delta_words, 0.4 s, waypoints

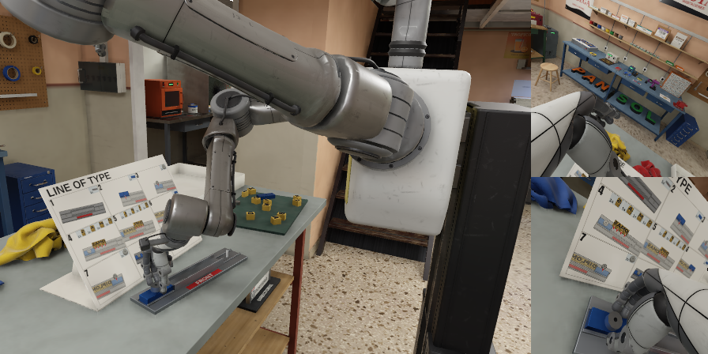R -232 498 798, 0 100 0, -64 0 77, 31, tips 15 27 134, 26 76 136, 7 74 136, -11 44 69. L -270 -46 822, -18 57 80, 95 -11 29, 104, tips 9 10 133, 25 -112 135, 6 -113 135, -11 -113 131. Base. Camera 542, 1 27 96, 100 -4 0

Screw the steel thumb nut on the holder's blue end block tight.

R ccw 33 open 1t500500500i500498501m500499500r500499502 L right 0 tipaway 0 B500500500
